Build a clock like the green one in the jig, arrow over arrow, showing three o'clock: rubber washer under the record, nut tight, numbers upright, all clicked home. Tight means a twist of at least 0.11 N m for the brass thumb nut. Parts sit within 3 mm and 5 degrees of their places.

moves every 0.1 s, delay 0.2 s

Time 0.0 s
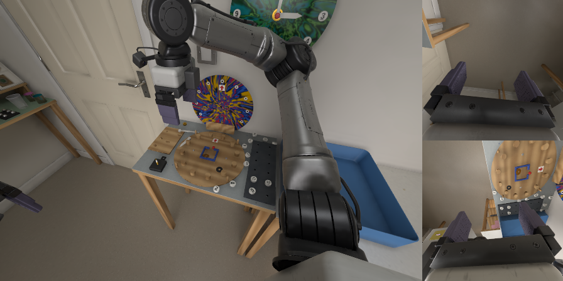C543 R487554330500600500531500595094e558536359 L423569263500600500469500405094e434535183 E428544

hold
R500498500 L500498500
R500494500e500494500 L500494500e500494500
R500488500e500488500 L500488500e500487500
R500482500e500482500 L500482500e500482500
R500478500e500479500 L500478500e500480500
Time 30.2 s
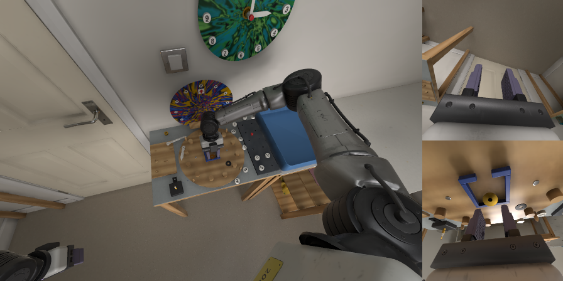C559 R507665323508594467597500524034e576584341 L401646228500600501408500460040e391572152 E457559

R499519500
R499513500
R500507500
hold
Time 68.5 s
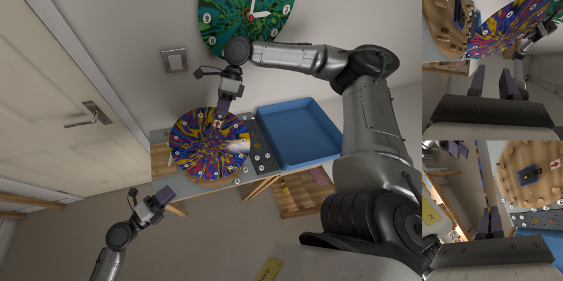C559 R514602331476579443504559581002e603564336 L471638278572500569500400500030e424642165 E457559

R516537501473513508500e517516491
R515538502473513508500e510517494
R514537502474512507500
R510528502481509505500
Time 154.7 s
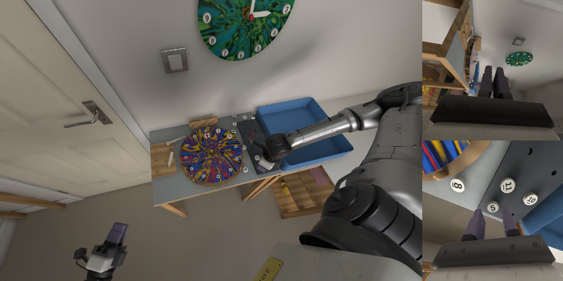C559 R564666311500600499560501580034e633575317 L432644252521498598500400498008e394592152 E457559

R500509500501500500500
R500517501
R500518500
R500513500
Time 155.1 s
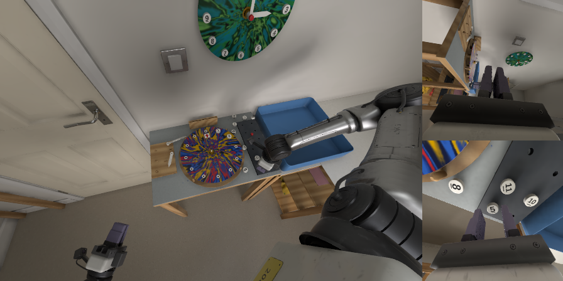C559 R564668311500600500560500580034e633576317 L432644252521498598500400498008e394592152 E457559

R501507500
hold
R500500500
hold
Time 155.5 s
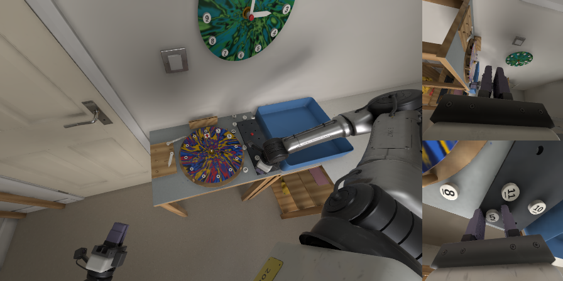C559 R565673311500600500560500580034e632581317 L432644252521498598500400498008e394592152 E457559

R499500500501499500466
hold
R500500500500500500500
hold
hold
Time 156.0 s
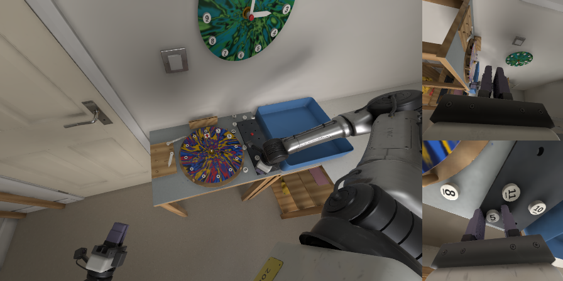C559 R564673311500600501559499581034e632582317 L432644252521498598500400498008e394592152 E457559

hold
hold
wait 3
R499488500
R495476499500502500500
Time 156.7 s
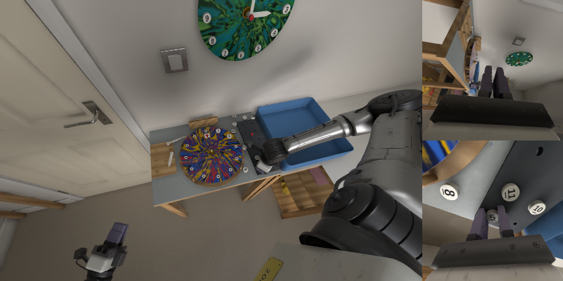C559 R564673311500600500560499580022e632581317 L432644252521498598500400498008e394592152 E457559

R482470499500509500500
R467474497500518500500
R454484495500525500500
R448495495500528500500e470563507
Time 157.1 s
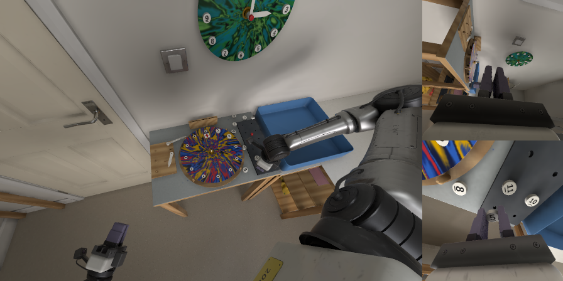C559 R561665311500600501564499577022e632579317 L432644252521498598500400498008e394592152 E457559

R445500495500529501500
R447501495500528501500
R458504495500523500500
R471507497500516500500
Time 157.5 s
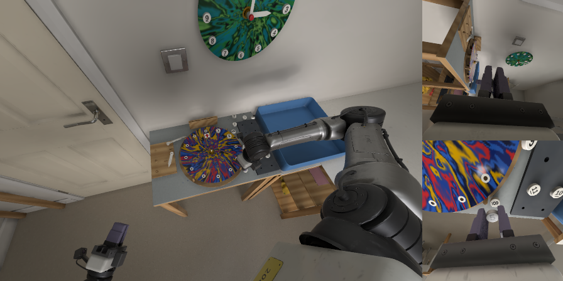C559 R541661309500600500588500547022e621602320 L432644252521498598500400498008e394592152 E457559

R486506499500508500500
hold
hold
hold
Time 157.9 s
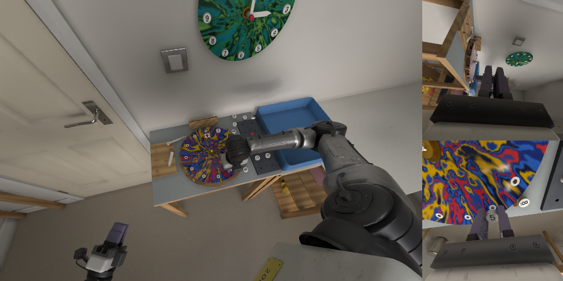C559 R527663307500600500597500524022e608617320 L432644252521498598500400498008e394592152 E457559

hold
R500507500
R500513499
R500514499
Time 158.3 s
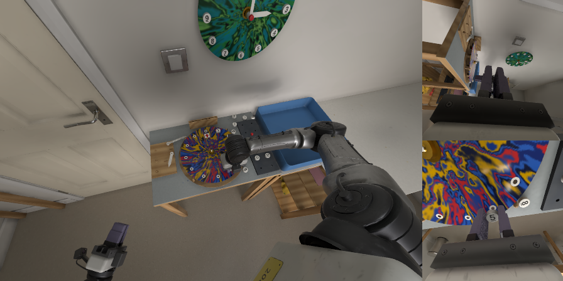C559 R527663307500600500597500524022e608617320 L432644252521498598500400498008e394592152 E457559

R501510500
R501509500
R500508500
R500508500
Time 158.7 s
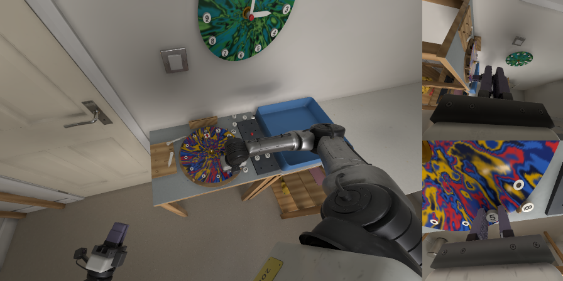C559 R527668307500600500597500524022e608619318 L432644252521498598500400498008e394592152 E457559

R500507500
R500503500
R500499500
R500498500
hold
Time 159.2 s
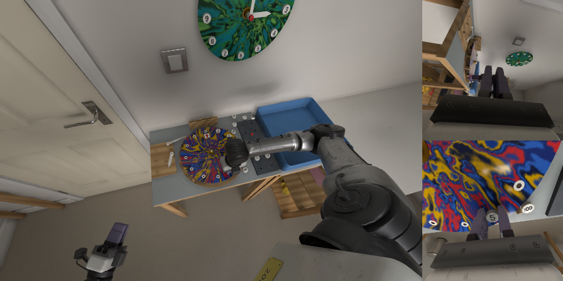C559 R527668307500600500597500524022e608619318 L432644252521498598500400498008e394592152 E457559

hold
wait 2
R500500500500500501512
hold
hold
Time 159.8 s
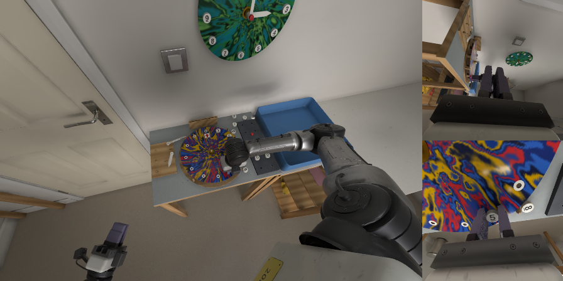C559 R527668307501600500597500524022e608619318 L432644252521498598500400498008e394592152 E457559

hold
hold
hold
R500498501
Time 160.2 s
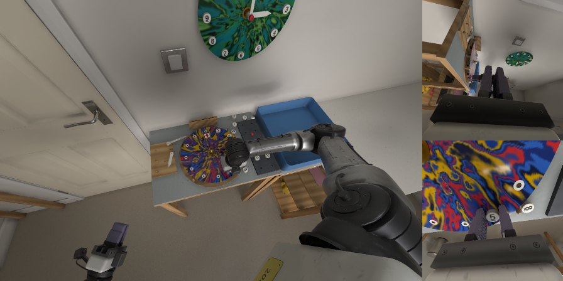C559 R527668307500600500597500524031e609619318 L432644252521498598500400498008e394592152 E457559

R502489502500501500500
R504480505498504500500
R508483510491514500500
R511491514484525501500
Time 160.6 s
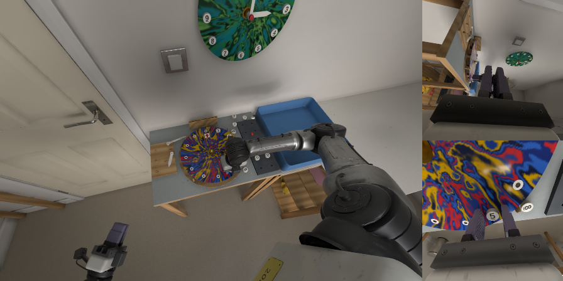C559 R528666308500600500597500523034e609618319 L432644252521498598500400498008e394592152 E457559

R513497517481531502500
R514499519481532504500
R514500520482531507500
R514500521483531509500
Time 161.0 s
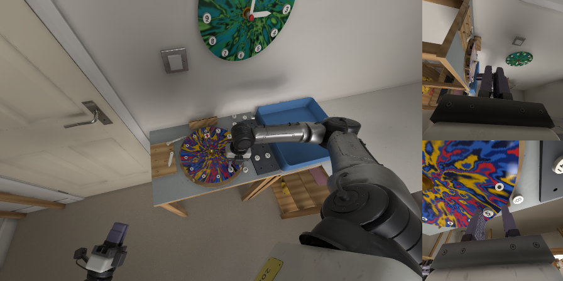C559 R532661313495598481600503492034e616610319 L432644252521498598500400498008e394592152 E457559

R513499521484531511500
R512498522485531513500
R511498523486531514500
R511498524488531515500
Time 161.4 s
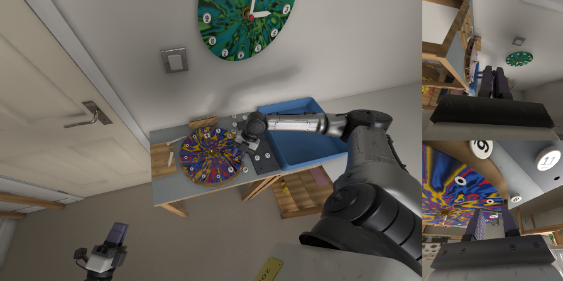C559 R538661322471589464585507447034e627598317 L432644252521498598500400498008e394592152 E457559

R509499521491527514500
R508499518494523513500
R506501516495521512500
R506507514497517509500
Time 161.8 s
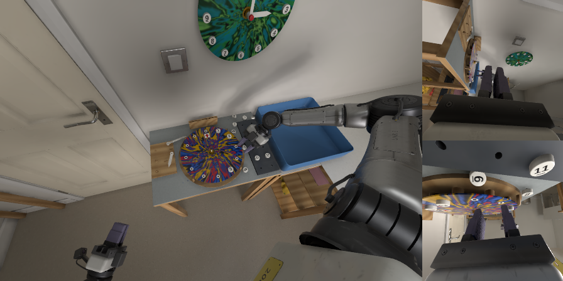C559 R542660331439573470552508415034e633583316 L432644252521498598500400498008e394592152 E457559

R505512510498511506500e506514492
R502510505499506504500
hold
hold
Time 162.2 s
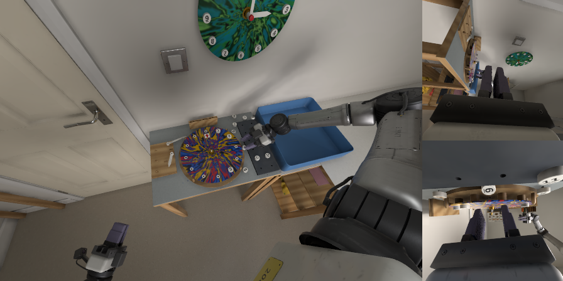C559 R545663337424563483529510405034e634580315 L432644252521498598500400498008e394592152 E457559

hold
R500508500501499500500
R500516500501498501500
R500517500
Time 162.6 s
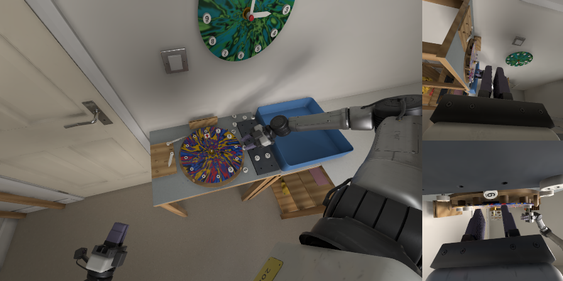C559 R545664338423561484527510404034e635582314 L432644252521498598500400498008e394592152 E457559

R500513500
hold
R500502500
hold
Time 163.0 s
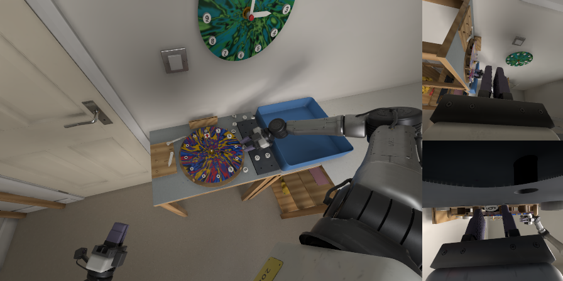C559 R545670338422561484529511405034e636591311 L432644252521498598500400498008e394592152 E457559

hold
R500500500500500500466
hold
hold
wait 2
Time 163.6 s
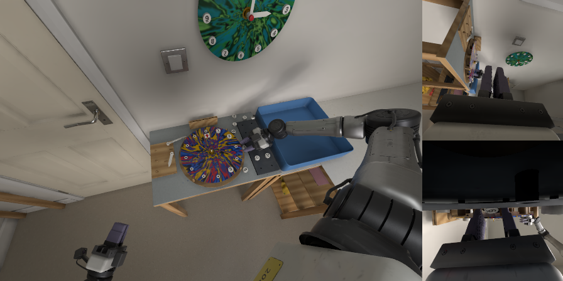C559 R545670338422561484529511405030e635592311 L432644252521498598500400498008e394592152 E457559

hold
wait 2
R500488499
R498476497501498500500e502477505
R495473493501490498500e498479508
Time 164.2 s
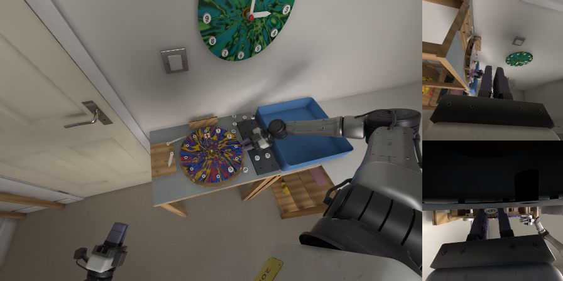C559 R545670338422561484529511405022e635592311 L432644252521498598500400498008e394592152 E457559

R491478487500481497500
R491485485501473496500
R492492484502467495500
R492498483502465495500
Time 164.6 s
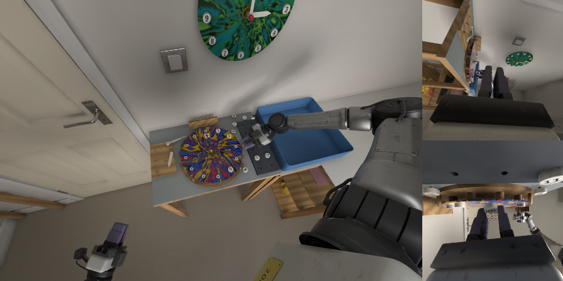C559 R543660335427563474542511410022e635584314 L432644252521498598500400498008e394592152 E457559

R491500483503464495500
R491500482504464496500
R491500483504465496500
R492500483504465497500
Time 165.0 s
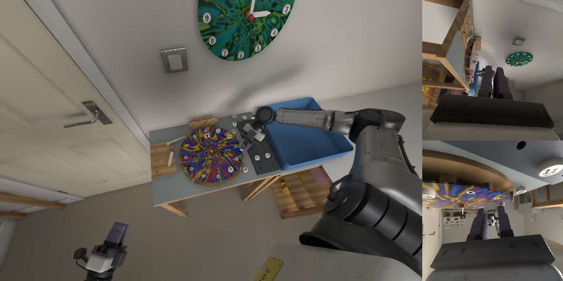C559 R540658328452569445581510441022e629599315 L432644252521498598500400498008e394592152 E457559

R492500484504465498500e468519512
R491500484505464498500e467516512
R491500485506464498500
R490500486505465499500e467511512
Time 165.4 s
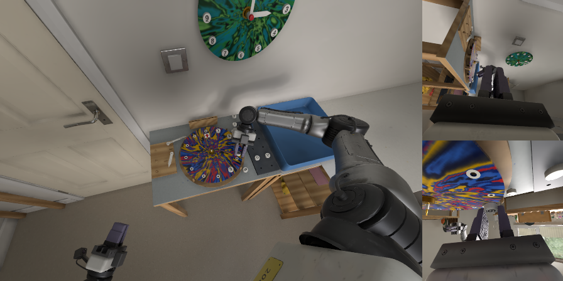C559 R536659321487574434599508490022e616610319 L432644252521498598500400498008e394592152 E457559

R490500486505465500500e468500516
R490500488505465501500e469492518
R490500488505465502500e469488518
R489500488505465503500e468486517
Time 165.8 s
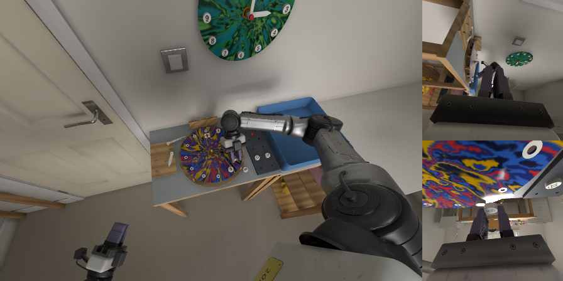C559 R532659314521579443591506542022e602614325 L432644252521498598500400498008e394592152 E457559

R488500488504465503500e468486516
R488500488504465503500e466484515
R487500488504465504500e466481515
R487499489503465505500e466479513
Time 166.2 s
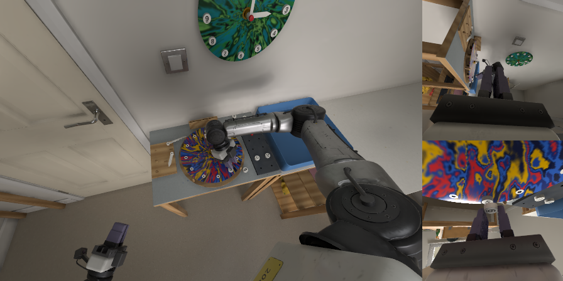C559 R527659309542584466558504582022e588609332 L432645252521498598500400498008e394592152 E457559

R486500489502465505500e465479511
R486500488501465505500e468485507
R486501488501467505500e470487505
R489504490501475504500e478491503
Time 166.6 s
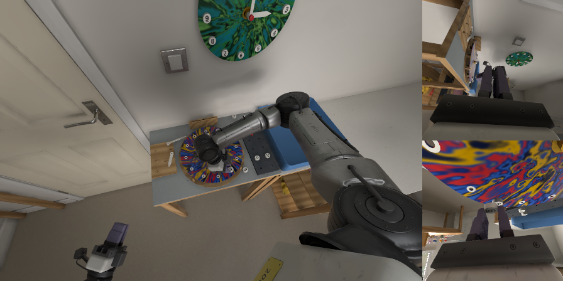C559 R521659305547588495509501600022e573600338 L432644252521498598500400498008e394592152 E457559

R492506494501483502500
R496505498500491501500
R499502499
hold
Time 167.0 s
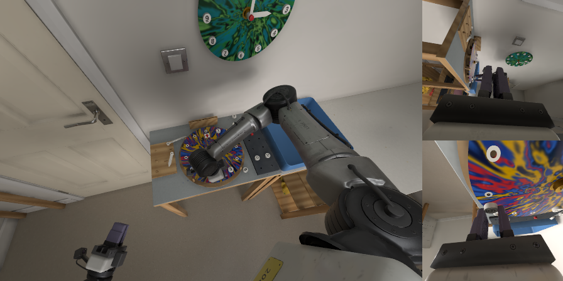C559 R517660301541590513471499596022e563597339 L432644252521498598500400498008e394592152 E457559

hold
hold
R500507500499501500500
R500514500499502501500
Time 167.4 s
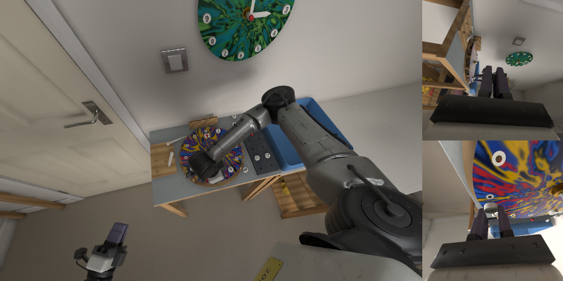C559 R516661300540591514468499595022e563597339 L432644252521498598500400498008e394592152 E457559

R501514500
R501511500
R500509500
R500508500
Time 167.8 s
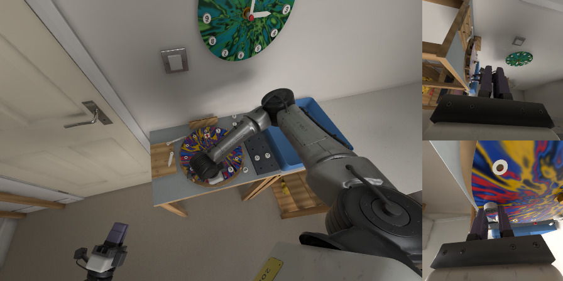C559 R517665300539591513470500595022e564599338 L432644252521498598500400498008e394592152 E457559

R501508500
hold
R500504500
R500500500
R500499500
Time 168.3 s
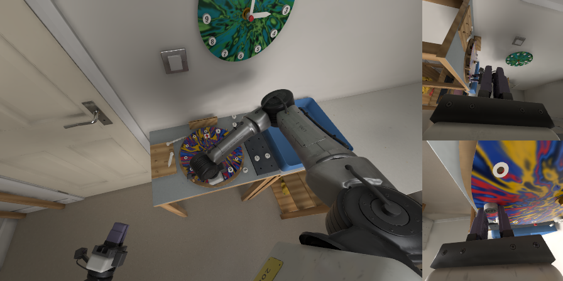C559 R517666300539591513469500595022e564600338 L432645252521498598500400498008e394592152 E457559

hold
hold
hold
hold
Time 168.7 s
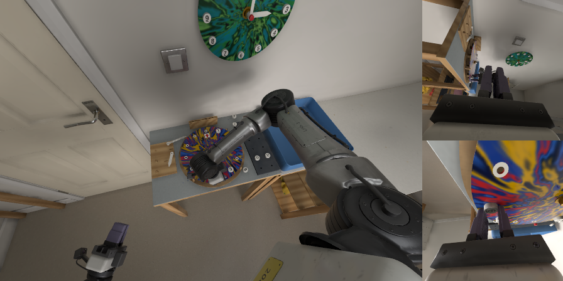C559 R517666300539591513470500595022e564600338 L432644252521498598500400498008e394592152 E457559

R500499500500500500512
hold
hold
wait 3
R500499501
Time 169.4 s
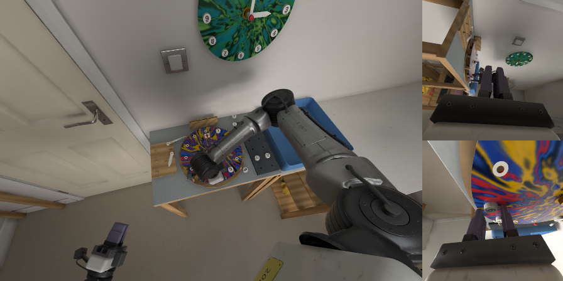C559 R517666300539591512470500595034e564600338 L432644252521498598500400498008e394592152 E457559

R501489504
R503481511500498501500
R507485528498493504500
R512494545497488507500
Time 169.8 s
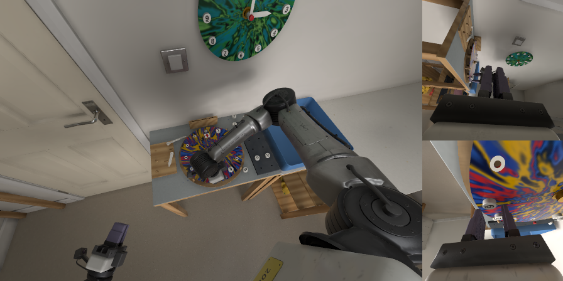C559 R517663302539591513469500595034e564599338 L432644252521498598500400498008e394592152 E457559

R515500554496486508500
R516502554496486508500
R515502554496486508500e542480497
R515502554496485508500
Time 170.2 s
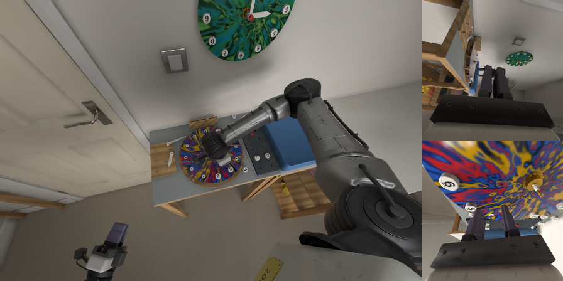C559 R522660320528595514454501589034e579591340 L432644252521498598500400498008e394592152 E457559

R515502554495485507500
R515502553494486507500
R515502553494486507500
R515502553494486507500
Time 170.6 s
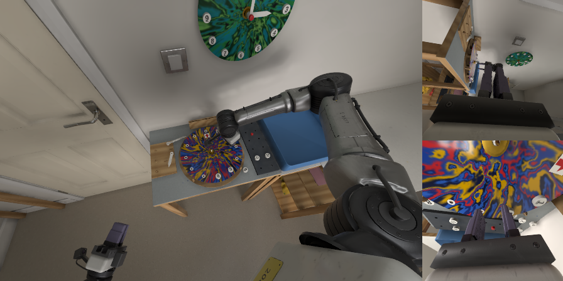C559 R528661343515598511436501577034e595584338 L432644252521498598500400498008e394592152 E457559

R515502552494485506500
R515503549494486505500
R511509537495489504500
R507514523497493502500
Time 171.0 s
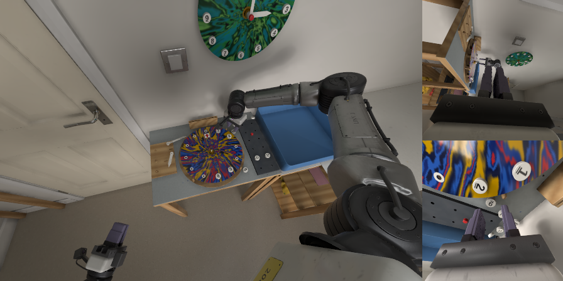C559 R535662366504600503422501562034e602582336 L432644252521498598500400498008e394592152 E457559

R503512510
R501505503500499500500
hold
hold
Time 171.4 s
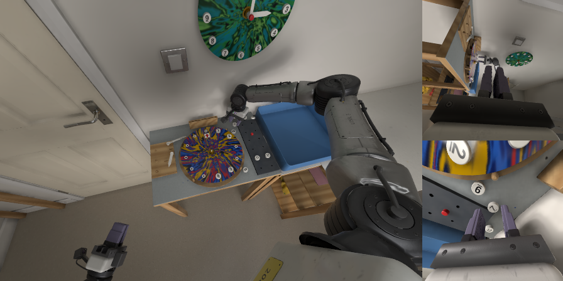C559 R538666374501600499417501555034e600584336 L432644252521498598500400498008e394592152 E457559

R499508499500500501500
R499517500500501502500
R499518500e494504501
R500513500
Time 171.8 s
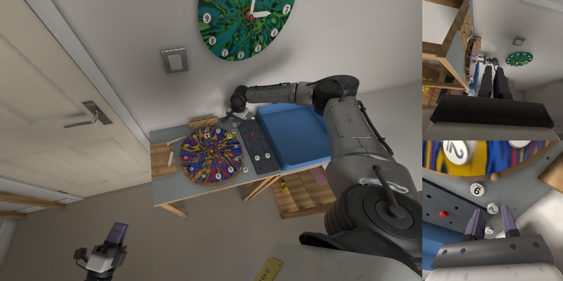C559 R537668374500600499417500555034e600585336 L432644252521498598500400498008e394592152 E457559

R500506500
hold
hold
R500500500
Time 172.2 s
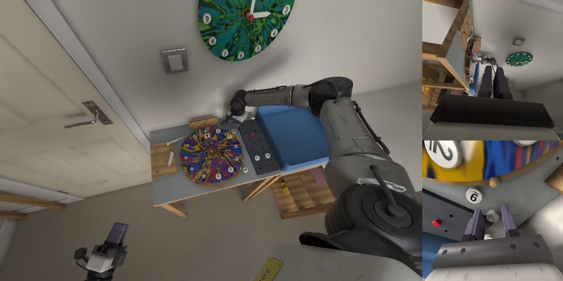C559 R537673374499600499417499556034e598587337 L432644252521498598500400498008e394592152 E457559

R500500500500500500466
hold
R500500500
hold
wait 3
